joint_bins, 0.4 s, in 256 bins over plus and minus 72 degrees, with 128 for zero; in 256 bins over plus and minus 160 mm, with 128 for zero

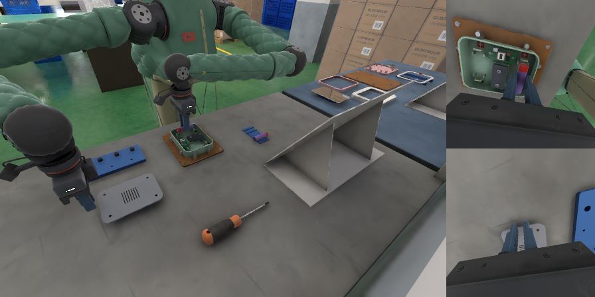R joints 38 88 -42 103 87 -86 -66, 622 -703 57, 0 0 -100, -98 17 0, 13. L joints 79 -5 -87 102 79 -96 6, 498 -340 52, 0 0 -100, -98 18 0, 17. Torso joints 573. Camera 1042 -679 473, -54 54 -64, 69 72 3

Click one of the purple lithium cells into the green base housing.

128 128 128 128 128 128 128 29 127 128 127 128 127 129 128 1 128
